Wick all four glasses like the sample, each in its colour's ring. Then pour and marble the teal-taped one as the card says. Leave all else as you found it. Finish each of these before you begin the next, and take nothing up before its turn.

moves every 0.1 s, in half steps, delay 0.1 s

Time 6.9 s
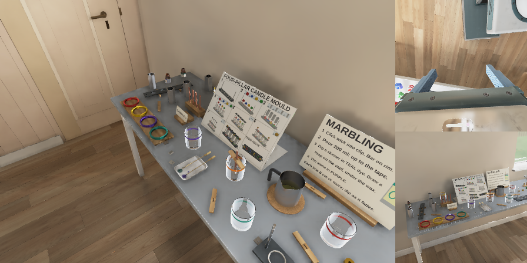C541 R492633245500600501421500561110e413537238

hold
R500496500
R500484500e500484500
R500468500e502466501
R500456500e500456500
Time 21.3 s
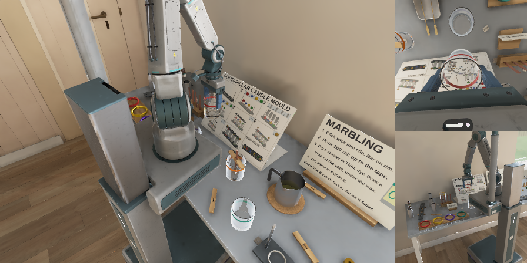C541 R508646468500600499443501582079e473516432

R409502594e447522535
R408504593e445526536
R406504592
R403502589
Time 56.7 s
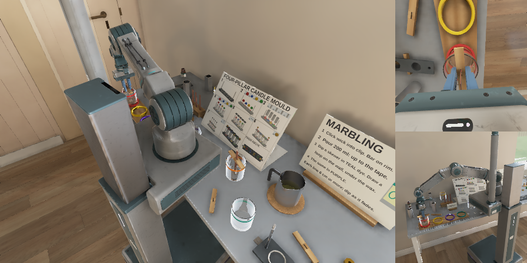C541 R390672542499600500418500442018e427575472

hold
R500502500
R500504500
hold
hold
R501504498498500499516
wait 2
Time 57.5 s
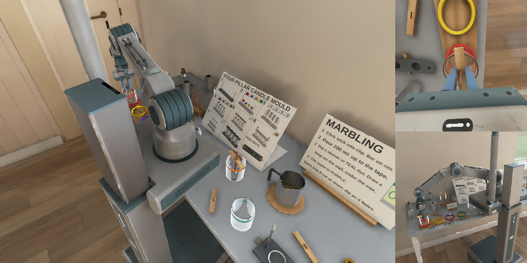C541 R390672542500600500418500442034e427575472

R500498500
R500482500
R500458500
R500434500
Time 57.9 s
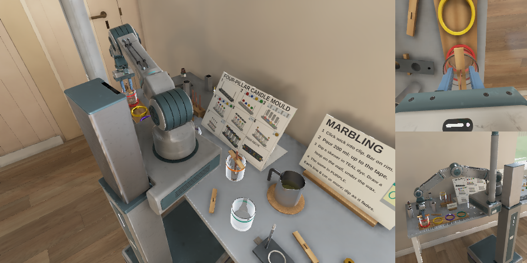C541 R390670543500600500418500442034e427573471

R501422498
R513428500500502500500
R530448500500506500500
R562472502500512500500
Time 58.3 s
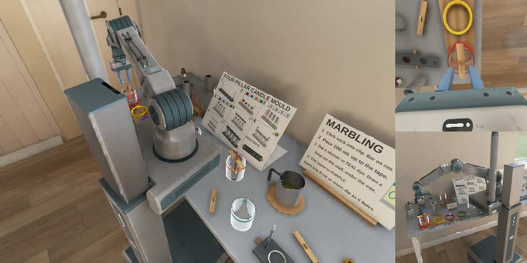C541 R392655542500600500418500443034e430564469

R594488502500520500500
R619500504500524500540
R629508504500528500540e546464503
R629516504500530500540e545474504
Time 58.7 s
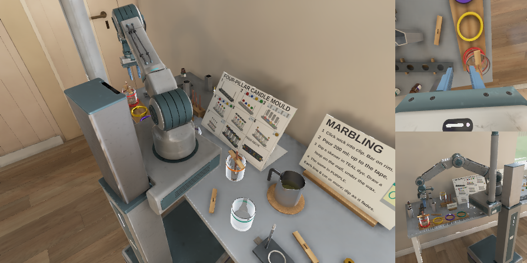C541 R412653543500600500410500456066e439556469

R629518504500532500536e547480508
R630518502498534499500
R630516502500536500500
R629518504500536500500
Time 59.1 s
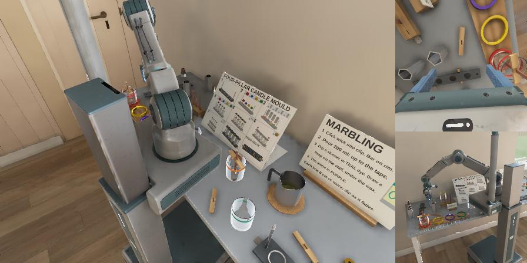C541 R439657545500600500402500478110e449552471

R629518504500538500500
R629520504498538499500
R627518502500536500500
R630518502500536500500
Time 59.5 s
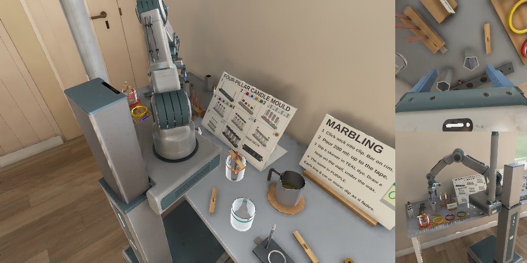C541 R466661546500600500400500506110e461553475

R630518502500536500500
R629520504500534500500
R629518504501532498500e554528519
R627518502501532498500
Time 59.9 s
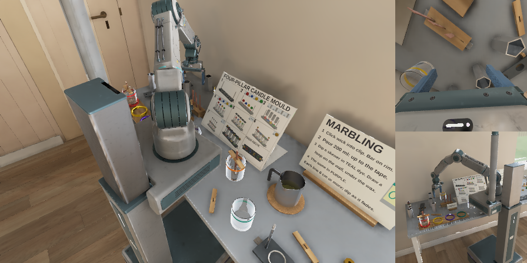C541 R493665547499600500405499531110e474558479

R626518504500528500500
R617518502500524500500
R602514503500520500500
R572510502500514500500
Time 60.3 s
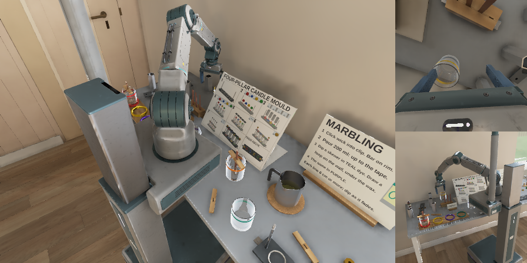C541 R519669548499600500413500549110e487565482

R544506502
R523504500501502498500
hold
hold
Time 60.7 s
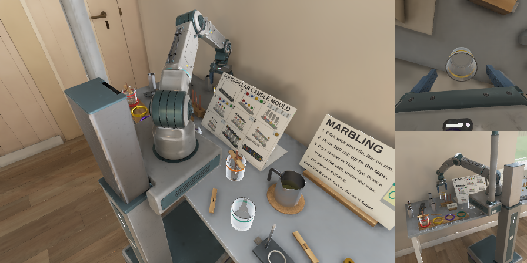C541 R527670548500600500415500553110e491568482

hold
hold
R500518503
R499538504
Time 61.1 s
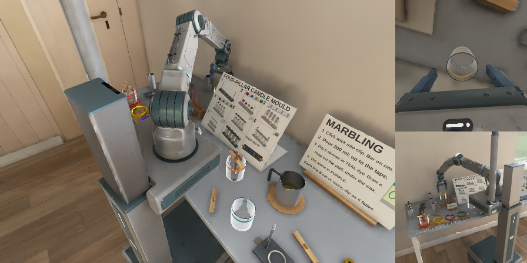C541 R527671549500600500415500553110e491569482

R499550504
R499546502
R500534500
R500522500
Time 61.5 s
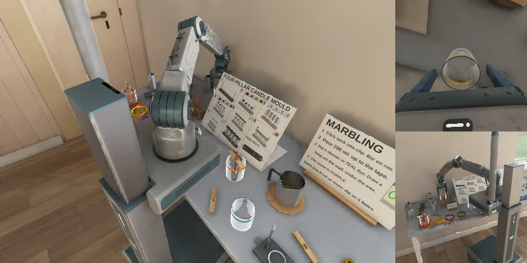C541 R527681549500600500415500553110e492575485

hold
R498502499
hold
hold
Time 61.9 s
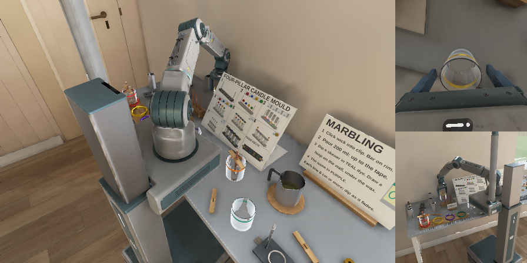C541 R527682549500600500415500553110e492575485

R500500500500500500463
hold
hold
hold
R500494500
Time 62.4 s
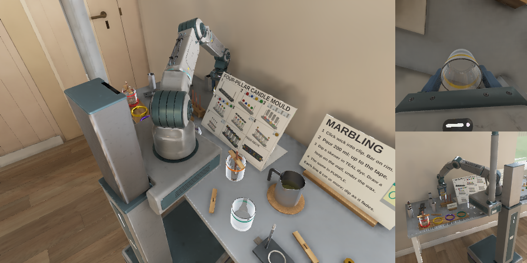C541 R527682549500600500415500553079e492575485

R500472500
R500442500
R494408501500498500500
R489386501500494500500e479438478
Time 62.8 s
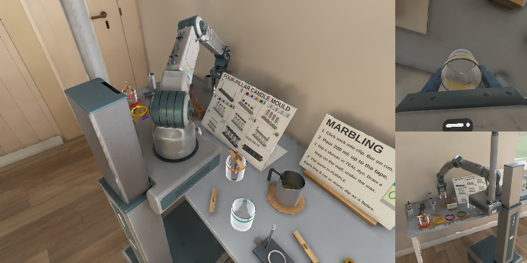C541 R527675549500600500415500553079e491569483

R471382505500492500500
R454394507500492500500
R431430510500494500500
R414464509500494500500
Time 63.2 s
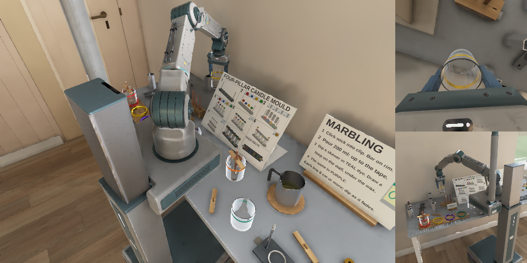C541 R520652550500600500412500548079e484557478

R391490504500492500500
R376496497500490500500
R369498487500490500500
R369498479500488500500
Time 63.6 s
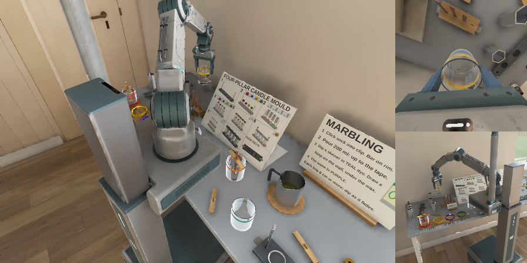C541 R496650550500600500410500543079e470551475

R371500474499488502500
R371498471499490502500e430478473
R373500468500490500500
R372498466500488500500
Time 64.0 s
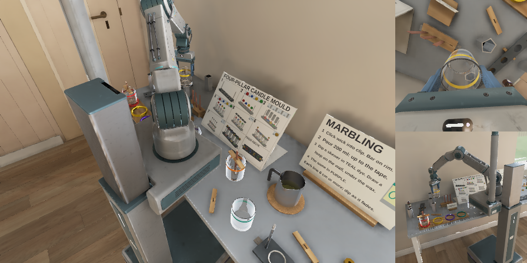C541 R469650544500600500407500536079e456546469

R373498462500488500500
R374498460500490500500
R376498454500490500500
R378500451499490502500
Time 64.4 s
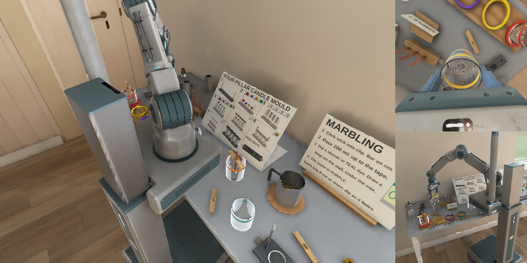C541 R442650536500600500404500528079e444543462

R381502448500490503500
R384512443500490500500e443498463
R399536447500492500500e441512475
R417560456500492500500e451528492
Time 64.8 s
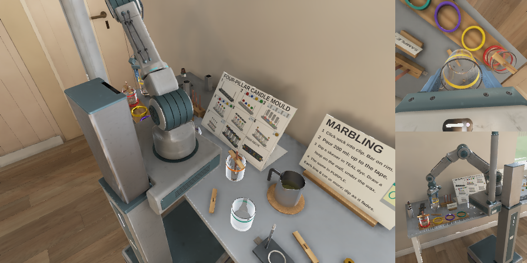C541 R418652524500600500402500521079e432543455

R450574474500494500500
R474572485500496500500
R489554494
R497532498499498502500
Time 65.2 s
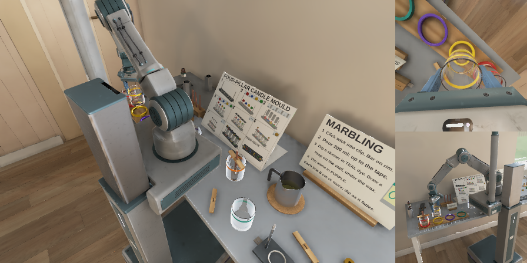C541 R408667519500600500402500517079e427550457

R500514500
hold
hold
hold
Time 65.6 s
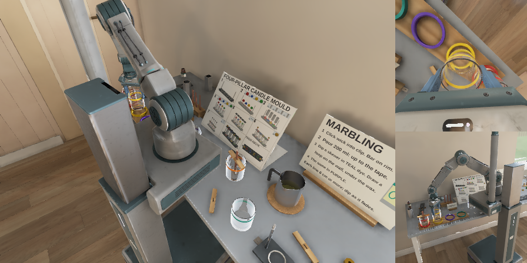C541 R408670519499600499401500517079e427552458

hold
R502514494501500498500
R502530491
R502534491
R501526496
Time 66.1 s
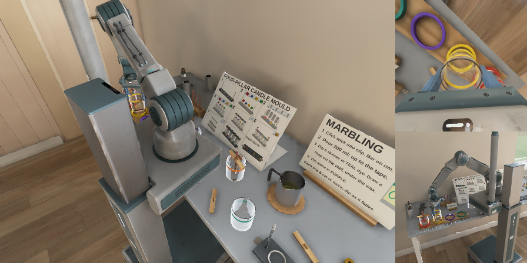C541 R408675518500600500401500517079e426554459

R501520498
R501518498
hold
hold
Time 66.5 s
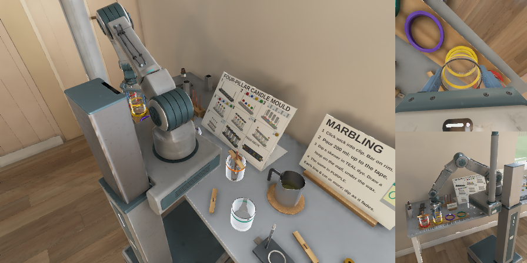C541 R408679518500600500401500517079e425556461

hold
R498500499500500500521
hold
hold
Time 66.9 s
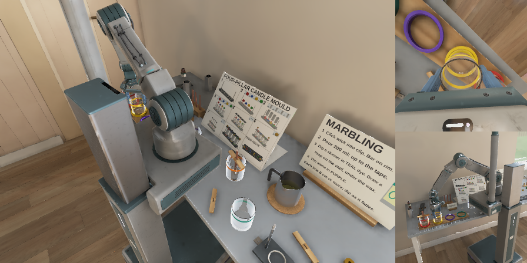C541 R408679518500600500401500517100e425556461

hold
R500496500
R500476500
R503452500
R508442499500498500500
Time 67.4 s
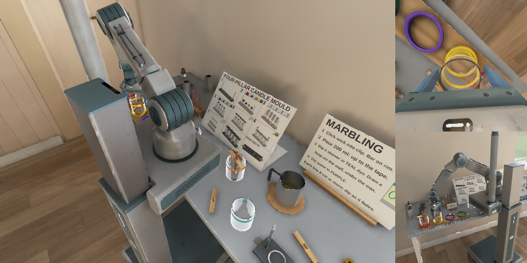C541 R408676518500600500401500517100e426553459

R520448500500494500500
R548456504500486500500
R578462504500478500500
R603472504500468500500
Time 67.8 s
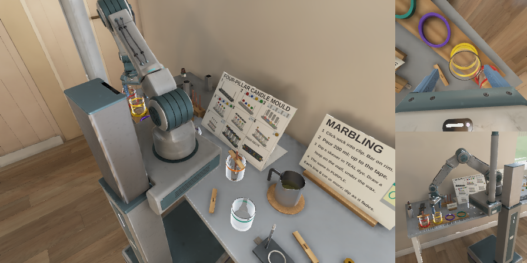C541 R415666518500600500400500510100e434545457

R616478504500462500460e568466510
R622484503498458499460
R623488504498458499460
R623490504498456499470
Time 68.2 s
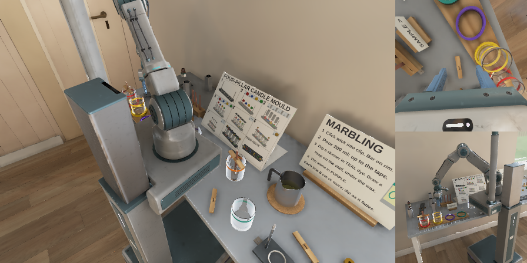C541 R439661519500600500402500482058e449539460

R622488506500456500500
R619488504500460500500
R614490503500464500500
R597492502498472499500
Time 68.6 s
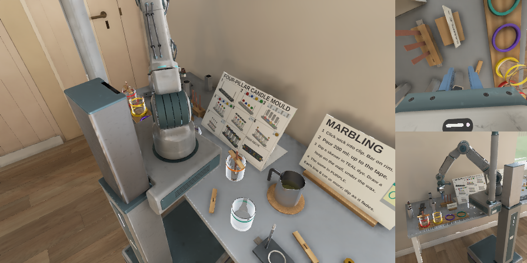C541 R464659521500600501411500454030e466536461

R576494503498480499500
R549496502500488500500
R529498502500494500500
R513498500
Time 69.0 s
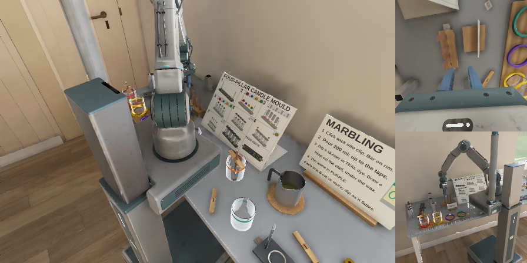C541 R478658522500600500418500442030e474535462

hold
hold
R520508513500500500508
R539518528
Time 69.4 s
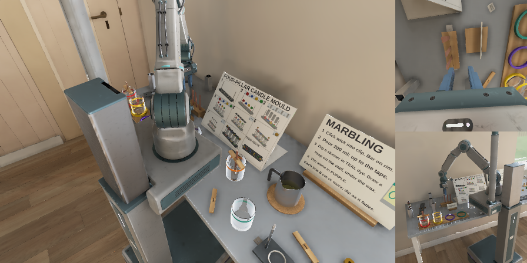C541 R479658522500600500419500442031e475536462

R539534528
R524548518e510536533
R509562507e503542535
R505568504e503542532
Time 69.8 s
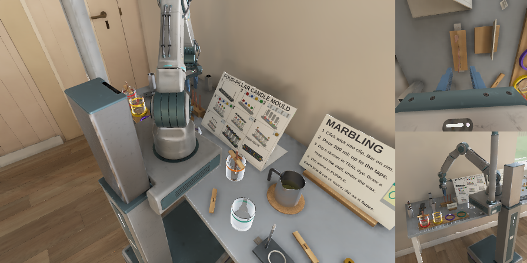C541 R486666527500600500419500442038e478544469

R503556500e503534525
R500534500
R498514499
hold
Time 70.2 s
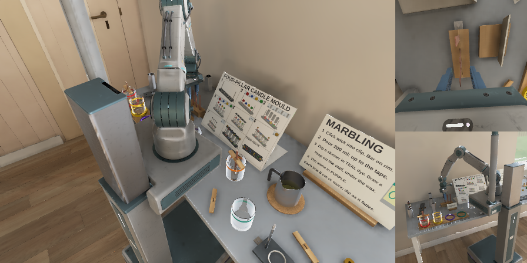C541 R486676527500600500419500442038e478549473

hold
hold
hold
R500500500500500500462
hold
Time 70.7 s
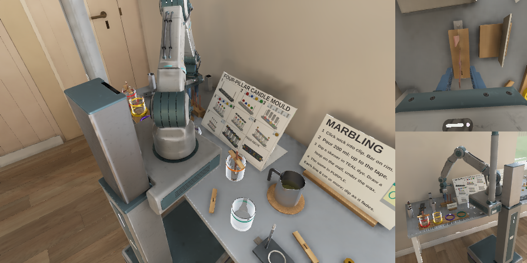C541 R486676527500600500419500442030e478549473

hold
hold
R501496498
R501476498
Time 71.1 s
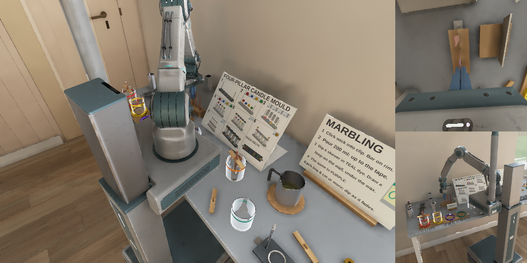C541 R486676527500600500419500442001e478549473

R498454499500498500500
R492436497500486500500
R485432491500470500500
R471434482499450502500
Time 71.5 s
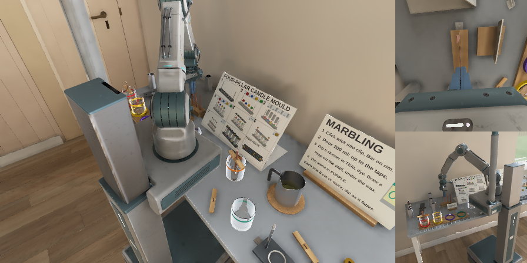C541 R485665526500600501425501434001e478541467

R461442475499438502500
R460452474500442500500
R463462476500452500500
R472474484500468500500
